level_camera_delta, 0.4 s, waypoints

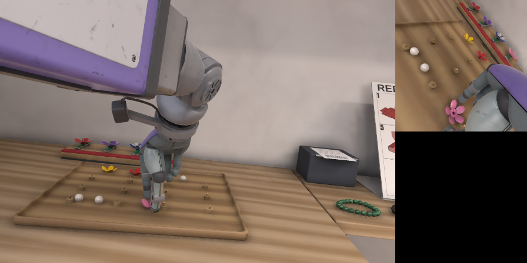R -60 199 499, 2 100 -5, -36 5 93, 22, tips 15 19 122, 15 76 123, 7 36 87, -9 31 78, -18 32 70. Base. Camera 225, 1 16 99, 100 -9 0

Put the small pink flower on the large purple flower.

R500505501500500500501t500500500i500500500m500500500r500500500l500500500 B500500500
